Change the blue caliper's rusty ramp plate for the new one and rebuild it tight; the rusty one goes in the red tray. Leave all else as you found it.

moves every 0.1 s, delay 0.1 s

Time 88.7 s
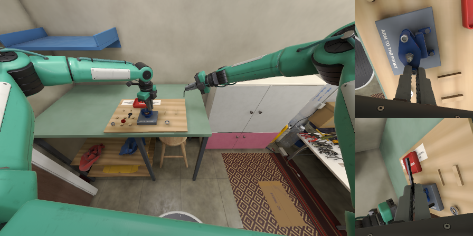C544 R515592405419550530547587483004e591520313 L463614382501600500518500598008e394533324

L500499499500463500500
L500499499500485500500
hold
hold
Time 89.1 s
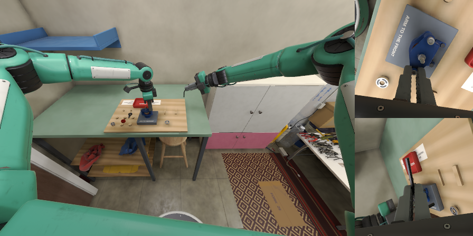C544 R515593405419550530547587483004e591520313 L463614382500600500474500596008e395532324

L500500499500525500510e501504502
L500500499500550500506
L500500499500562500500e499511503
L501499499500563500500
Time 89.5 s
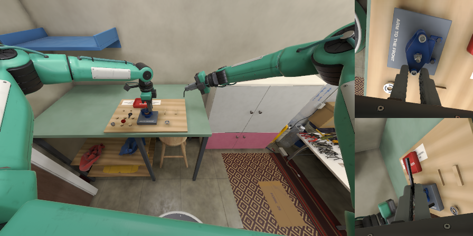C544 R515593405419550530547587483004e591520313 L463615382500600500518500598014e394535324

L501499499500562500500e499509502
L501499499500562500500
L500498499501563500500e500508502
L500499498500563500500
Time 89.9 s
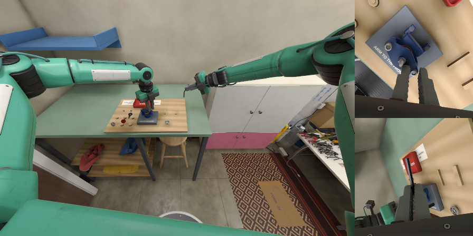C544 R515593405419550530547587483004e591520313 L463615382500600500588500547014e393538324

L500498499500563500500e500508502
L501499499500562500500
L501499499500562500500e502507503
L501500499500563500500
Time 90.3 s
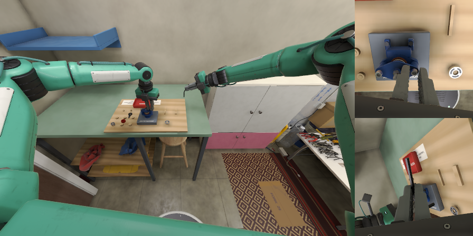C544 R515593405419550530547587483004e591520313 L463614382500600500592500460014e392541324

L501499499501563500500e501506502
L500499499501562500500
L500499499500562500500e501507502
L500499498500563501500
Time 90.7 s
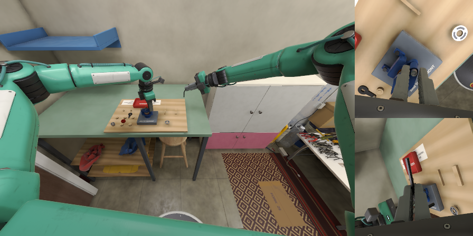C544 R515593405419550530547587483004e591520313 L463615382501600500526500403014e391543325

L500499499500563501500e502505502
L501499499500562500500
L501499499500562500500e502505502
L500499499501562500500
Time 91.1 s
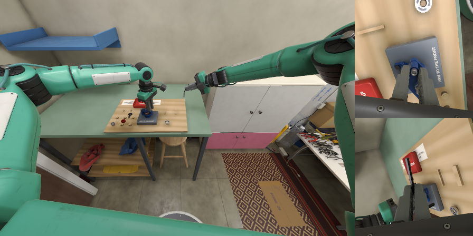C544 R515593405419550530547587483004e591520313 L463615382500600500441500419014e391546325

L500498499501563500500e502504502
L500499498500563500500
L501499498500563500500e502504502
L500500499500558500500
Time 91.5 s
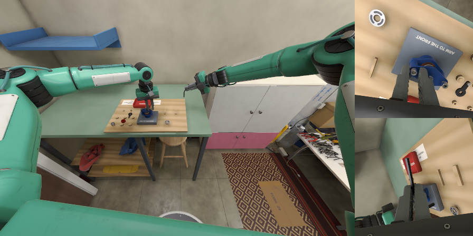C544 R515592405419550530547587483004e591520313 L463615382500600500400500497014e390547325

L501498500500537500500
L501499499500515500500
hold
hold
